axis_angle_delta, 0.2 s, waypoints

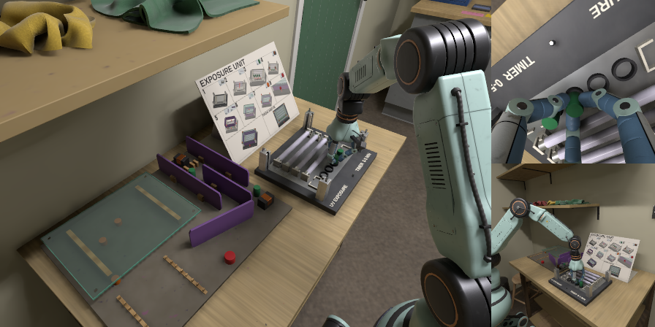R 336 -377 50, -1 -2 -100, 90 44 -1, 13, tips 0 -12 145, 14 8 144, -13 7 145. Base. Camera 116 413 690, 44 -61 -66, -80 -60 2

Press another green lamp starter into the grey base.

position: 0.0 0.1 -1.5; rotation: 0.63 0.77 -0.05 0.5; gripper: 3.1; thumb: 0.0 3.0 -2.1; index: -3.6 -2.1 -3.2; middle: 3.7 -2.0 -3.3
base: 0.0 0.0 0.0
